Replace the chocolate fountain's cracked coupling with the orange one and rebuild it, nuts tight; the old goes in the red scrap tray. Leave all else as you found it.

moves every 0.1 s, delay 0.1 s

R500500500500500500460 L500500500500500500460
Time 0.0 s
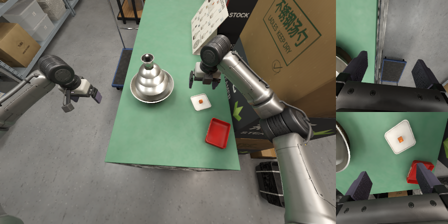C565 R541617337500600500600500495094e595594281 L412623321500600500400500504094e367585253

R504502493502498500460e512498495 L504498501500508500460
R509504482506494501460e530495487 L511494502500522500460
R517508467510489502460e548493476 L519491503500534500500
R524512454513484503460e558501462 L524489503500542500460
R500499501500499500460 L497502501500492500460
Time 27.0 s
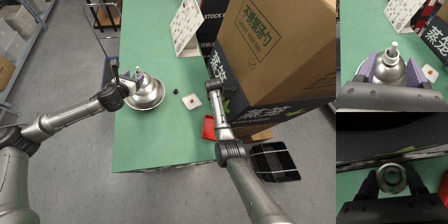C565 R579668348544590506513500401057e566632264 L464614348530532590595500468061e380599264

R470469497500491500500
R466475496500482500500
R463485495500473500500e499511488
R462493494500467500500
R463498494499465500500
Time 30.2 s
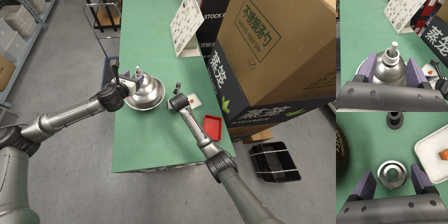C565 R513669341494590543599500513074e559642253 L464614348530532590595500468061e380599264

R516465478500495501500
R529472468500492500500
R540480461501489500500
R544483458501487500500
R545484457500486500500
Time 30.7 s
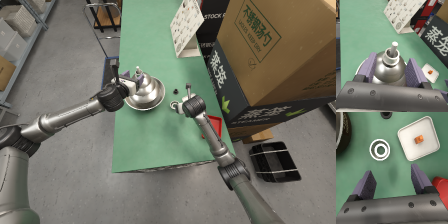C565 R526653326488589544596500526074e572645246 L464614348530532590595500468061e380599264

R544484457500486500500
R545484457500487500500
R545484456500487500500
R543484458501487501500
R540486461501488501500
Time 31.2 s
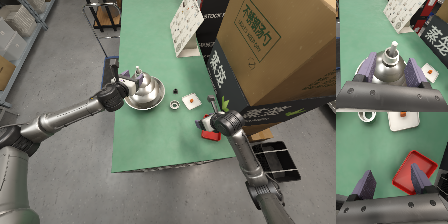C565 R550644303477589540587500549074e598646230 L464614348530532590595500468061e380599264

R534488467500489500500
R525491476500492500500
R515495486500495500500
R506498494
hold
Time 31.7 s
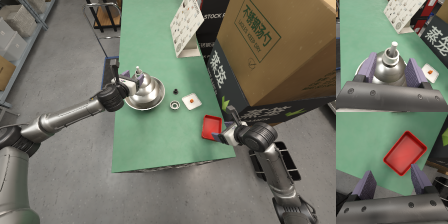C565 R563639291471588538579500561074e616640215 L464614348530532590595500468061e380599264

hold
hold
L503505508
L505509515
L507510518
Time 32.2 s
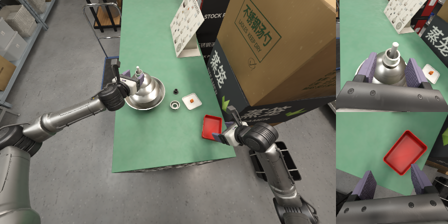C565 R563639290471588537579500561074e617639215 L465615351530532590595500468061e381600265

L506509517
L505508514
L504506511
L503503506
hold
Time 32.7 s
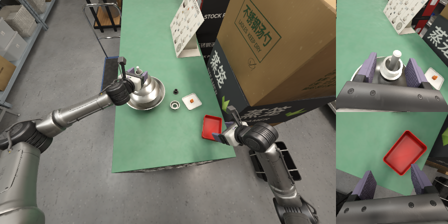C565 R564639291471588537579500561074e617639215 L468619358530532590595500468061e387602269

hold
L499500500500500500460
L500500500500500500460
L500500500500500500460
hold
L500500500500500500460
L500500500500500500460
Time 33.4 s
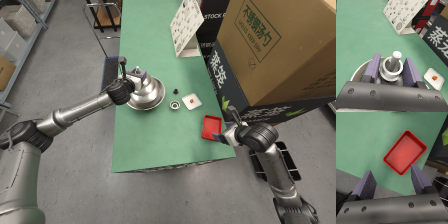C565 R564639291471588537579500561074e617639215 L468619358530532590595500468044e387602269

L500499500500500500490
L500493500500500500490
L499483500500500500490
L499469501
L500458501
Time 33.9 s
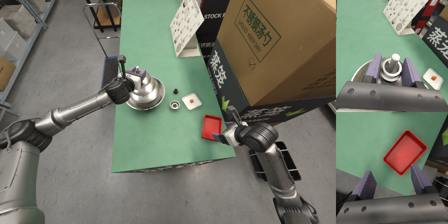C565 R564639290471588537579500561074e617639215 L468616358530533590595500468043e387600270

L501452500
L505452496
L519466481
L536484464
L546502454
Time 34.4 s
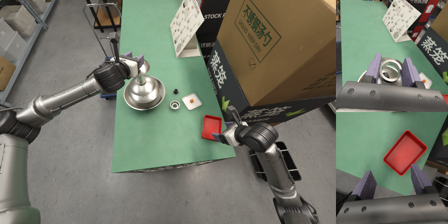C565 R563639291471588538579500561074e617639215 L471594355530533590595500468043e386589274

L547514453
L542530458
L537543463
L533552467
L531554469
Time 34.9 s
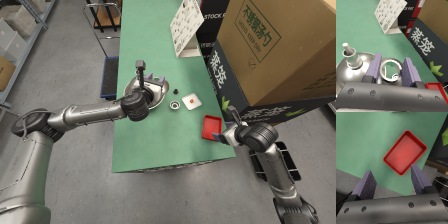C565 R564639291471588537579500561074e617639215 L493604333530532590595500468043e399601278

L529555470
L529555470
L529556470
L529555470
L526555473
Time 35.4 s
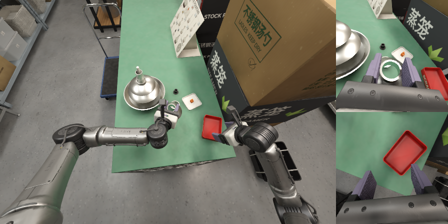C565 R564639291471588537579500561074e617639215 L509634317530532590595500468043e414622272

L521554478
L512549487
L504543495499501501500
L500531500
L499519501
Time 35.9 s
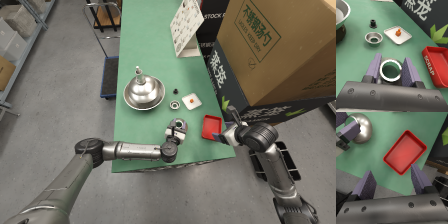C565 R564639290471588537579500561074e617639215 L518660308530533590595500468043e423635263

L499509500
hold
L500501500500500500500
hold
L500501500500500500524
hold
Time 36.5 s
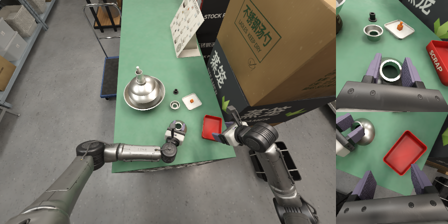C565 R563639291471588537579500561074e617639215 L518666308531533589595500467043e424637262

hold
hold
hold
hold
L500497500
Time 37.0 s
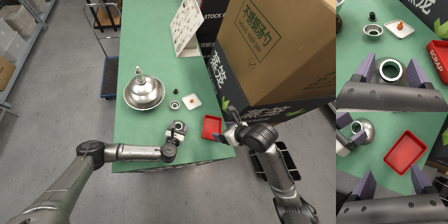C565 R564639290471588537579500561074e617639215 L518666308531533589595500467067e424637262

L499488497
L496477494
L489465494e487489509
L481458498e480483511
L468458509
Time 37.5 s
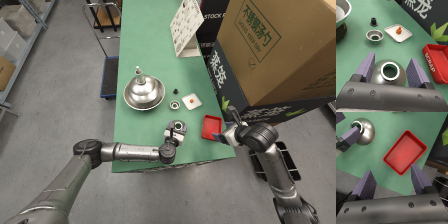C565 R564639290471588537579500561074e617639215 L516657306531533589595500467067e420634263

L457460518
L451462523
L450463524
L449467524
L447471525
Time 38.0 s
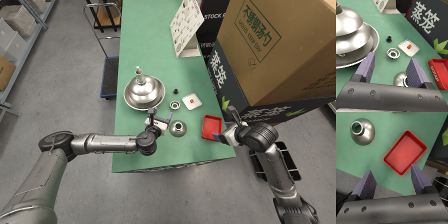C565 R563639291471588537579500561074e617639215 L494636314531533589595500467067e399619266

L444477526
L444481528
L451485532
L462490537
L482495541
